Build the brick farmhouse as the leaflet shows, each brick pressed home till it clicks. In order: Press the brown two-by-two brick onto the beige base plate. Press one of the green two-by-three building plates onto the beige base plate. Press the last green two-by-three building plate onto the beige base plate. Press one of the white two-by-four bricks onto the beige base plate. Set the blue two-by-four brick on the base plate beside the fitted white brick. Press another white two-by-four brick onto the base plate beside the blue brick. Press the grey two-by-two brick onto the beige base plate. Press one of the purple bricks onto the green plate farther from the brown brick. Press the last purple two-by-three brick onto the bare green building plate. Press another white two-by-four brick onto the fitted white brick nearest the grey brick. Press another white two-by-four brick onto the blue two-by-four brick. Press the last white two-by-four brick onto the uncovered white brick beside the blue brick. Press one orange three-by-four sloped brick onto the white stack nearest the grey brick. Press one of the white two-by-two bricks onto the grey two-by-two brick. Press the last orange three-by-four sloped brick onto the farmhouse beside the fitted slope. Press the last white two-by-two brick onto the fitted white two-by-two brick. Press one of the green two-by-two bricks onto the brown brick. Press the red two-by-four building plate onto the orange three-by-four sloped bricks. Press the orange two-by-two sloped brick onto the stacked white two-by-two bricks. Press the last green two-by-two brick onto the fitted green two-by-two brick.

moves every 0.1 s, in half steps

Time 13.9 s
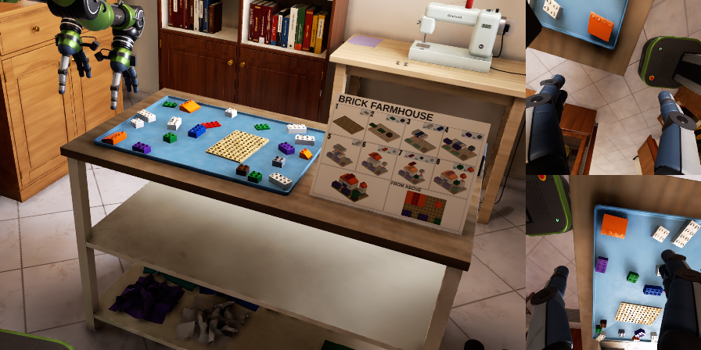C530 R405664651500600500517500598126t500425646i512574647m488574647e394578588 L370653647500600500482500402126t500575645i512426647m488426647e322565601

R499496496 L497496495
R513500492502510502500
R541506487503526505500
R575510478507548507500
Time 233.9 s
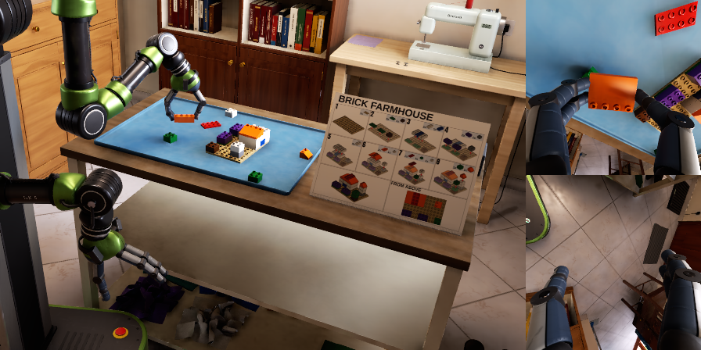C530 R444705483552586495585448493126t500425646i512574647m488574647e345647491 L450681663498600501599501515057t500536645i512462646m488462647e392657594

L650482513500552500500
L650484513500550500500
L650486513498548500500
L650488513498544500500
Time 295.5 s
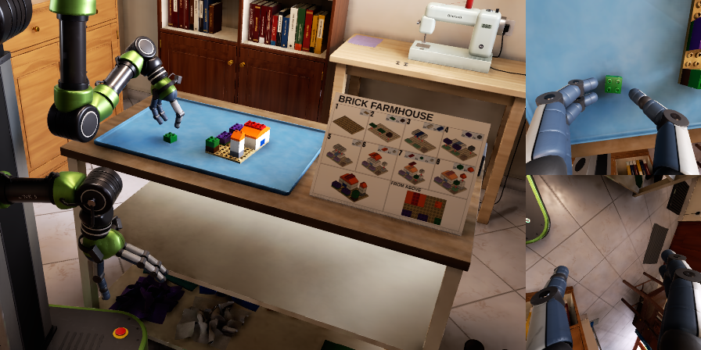C530 R445703483552586495585448493126t500425646i512574647m488574647e345646491 L439686659512598516582499443043t500531645i512470646m488470647e388655583

R498460500e500458500 Le496456487
R498458500e500458500 Le496456489
R498462500e500460500 Le498458489
R500470500e500470500 L500498500
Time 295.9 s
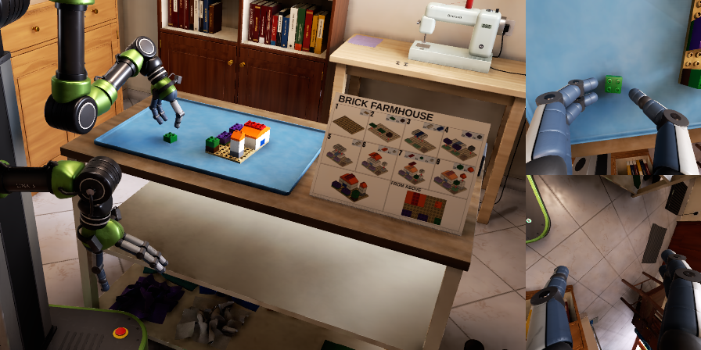C530 R444697483551586495585448493126t500425646i512574647m488574647e345640491 L439686659512598516582499443043t500531646i512470646m488470647e388648581

R500482500
hold
hold
hold
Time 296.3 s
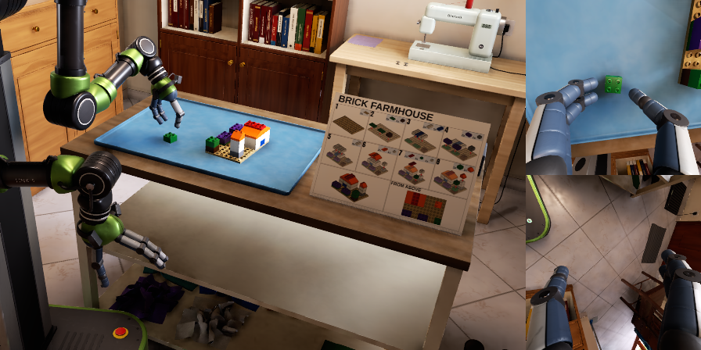C530 R444695483551586495585448493126t500425646i512574647m488574647e345637491 L439686659512598516582499443043t500531645i512470646m488470647e388646581

L500504500491500507500
L500510502482500513500
L502516502475500518500
L502522502472498520500
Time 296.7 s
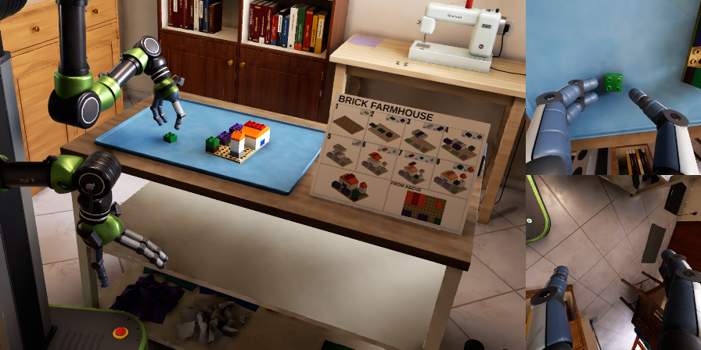C530 R444695483552586495585448493126t500425646i512574647m488574647e345637491 L439688659506600507582500443043t500531645i512470646m488470647e389647585

L500516502479498515500
hold
hold
L498500498
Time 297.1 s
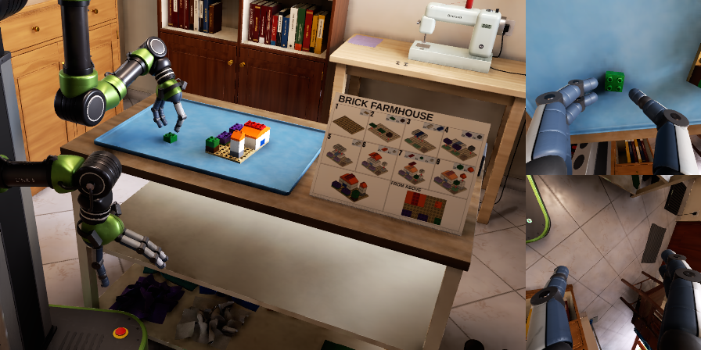C530 R444695483551586495585448493126t500425646i512574647m488574647e345637491 L439689659500600500582500443043t500531645i512470646m488470647e391647591

hold
hold
L500520500500502500500
L500540498
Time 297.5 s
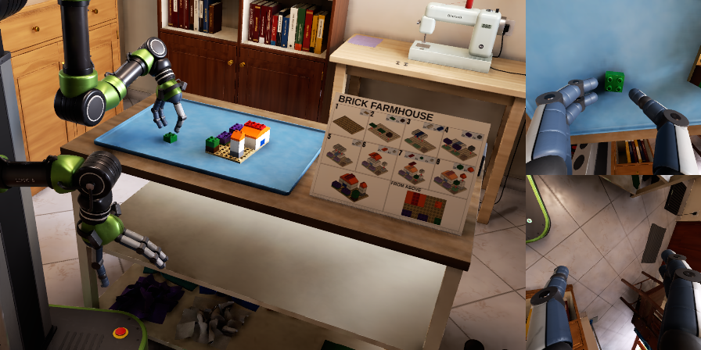C530 R444695483551586495585448493126t500425646i512574647m488574647e345637491 L439691659500600500582500443043t500531645i512470646m488470647e391647591

L500550498
L500546498
L500530498
hold
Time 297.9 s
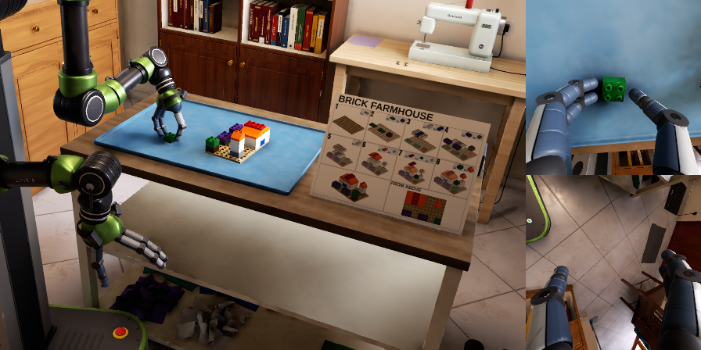C530 R444695483551586495585448493126t500425646i512574647m488574647e345637491 L439697659500600500582500443043t500531646i512470646m488470647e391647590

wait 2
L498500500
hold
Lt500495500i500505500m500505500
hold
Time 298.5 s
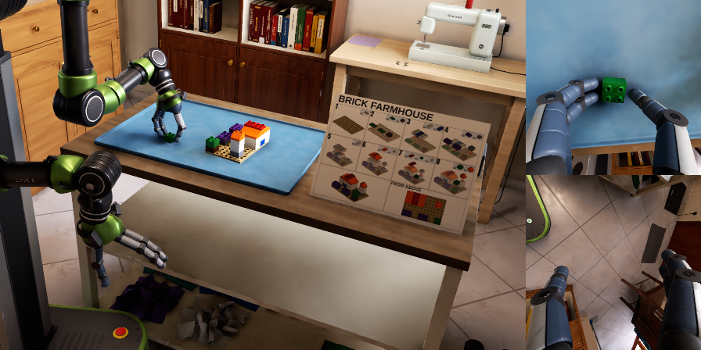C530 R444695483551586495585448493126t500425646i512574647m488574647e345637491 L439698659500600500582500443039t500529646i512472646m488472647e391647590

Lt500495500m500505500
Lt500495500i500505500m500505500
Lt500495500i500505500m500505500
Lt500495500m500505500
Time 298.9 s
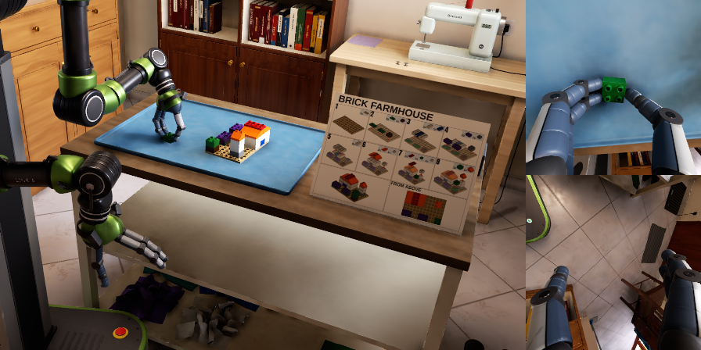C530 R444695483552586495585448493126t500425646i512574647m488574647e345637491 L439698659500600500582500443029t500524646i512477647m488477647e391647590

Lt500500499i500501500m500501500
Lt500489496i500508497m500508497
Lt500478491i500517494m500517494
Lt500470486i500523491m500524491
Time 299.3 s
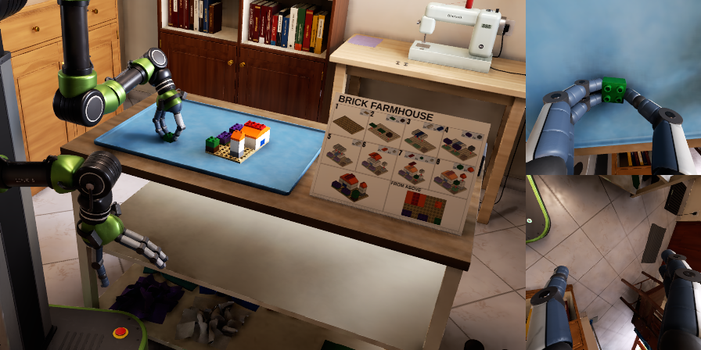C530 R444695483551586495585448493126t500425646i512574647m488574647e345637491 L439698659500600500582500443026t500522645i512478646m488478646e391647590

L505488497m500523491
L513466494i500523491m500524491
L535446484500498502500
L566434470502496502500
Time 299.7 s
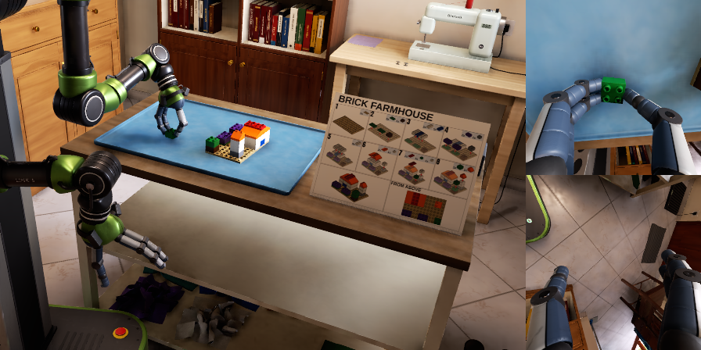C530 R444695483552586495585448493126t500425646i512574647m488574647e345637491 L441694658500600500582500443025t500520644i512478646m488478646e391647590

L594436459501494504500
L614442450502492502500
L623450445502488502500
L625460444502486502500
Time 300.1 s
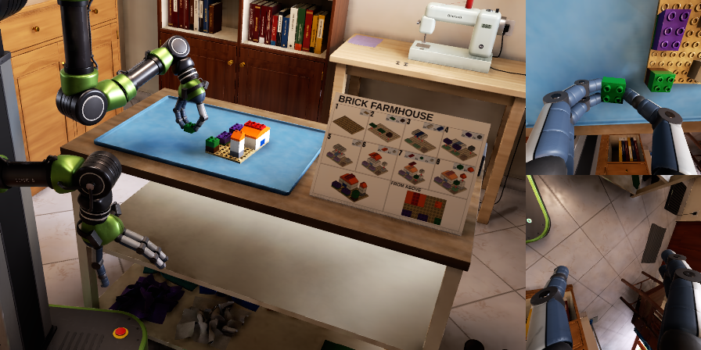C530 R444695483551586495585448493126t500425646i512574647m488574647e345637491 L459684650497600502585503447025t500520644i512478646m488478646e391648594

L614474448502486502500
L590492458502488500500
L561504472500490500500
L535506484
